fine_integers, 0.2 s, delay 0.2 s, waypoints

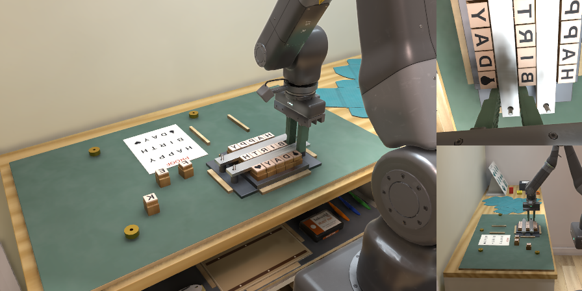R 436 -101 57, 0 0 -100, 100 2 0, 23. Base. Camera -143 423 528, 74 -42 -52, -51 -86 -3
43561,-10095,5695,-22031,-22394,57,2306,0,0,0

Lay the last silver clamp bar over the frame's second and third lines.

43536,-10147,5595,-22132,-22289,-7,3206,0,-4,-4
